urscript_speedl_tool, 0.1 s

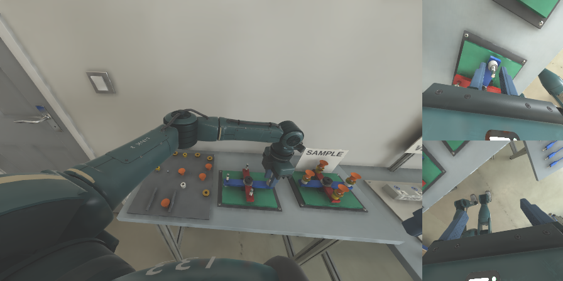R 380 247 70, 0 100 0, 91 0 -42, 110. L 221 438 331, 0 100 0, 12 0 -99, 30. Base. Camera 505, 0 61 80, 100 0 0

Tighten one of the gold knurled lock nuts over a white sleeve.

speedl(in_tool([0.000, 0.000, 0.000, 0.00, 0.00, 0.00]), a=5) # right
rq_move(0) # right
speedl(in_tool([-0.179, -0.014, -0.139, 0.00, 0.02, -0.87]), a=5) # left
rq_move(186) # left
set_base([0.000, 0.000, 0.00])
